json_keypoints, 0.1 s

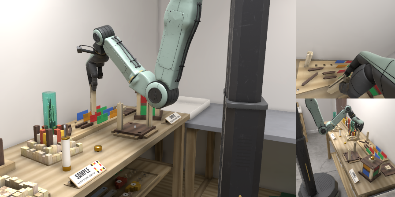R 504 -235 216, 2 -1 -100, 54 -84 2, 7, tips 19 36 148, 22 71 150, 8 54 76, -13 52 67. Base. Camera -4 1083 467, 19 -96 -21, -98 -19 1
{"arm": {"points": [501.5, -233.7, 335.8, 496.7, -223.6, 215.5, 511.5, -246.3, 216.1], "thumb": [19.5, 36.3, 148.1], "index": [21.6, 71.4, 150.4], "middle": [8.2, 53.8, 75.7], "ring": [-13.4, 52.1, 67.5]}, "base": [0.0, 0.0, 0.000]}

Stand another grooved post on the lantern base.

{"arm": {"points": [459.7, -233.8, 336.8, 457.0, -226.2, 216.6, 465.0, -244.5, 216.9], "thumb": [20.4, 48.3, 144.7], "index": [23.3, 59.2, 146.8], "middle": [8.1, 53.8, 75.6], "ring": [-13.3, 52.2, 67.5]}, "base": [-0.2, 0.0, 0.000]}
